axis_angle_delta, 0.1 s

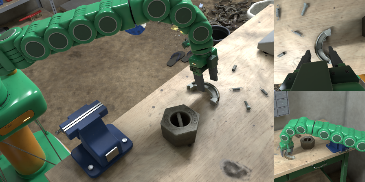R 690 610 39, 25 0 -97, 0 -100 0, 62. Camera 1116 -18 763, -57 42 -71, 67 73 -11

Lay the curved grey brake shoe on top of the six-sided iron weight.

position: 0.4 0.0 -1.5; rotation: 0.67 -0.72 0.19 0.1
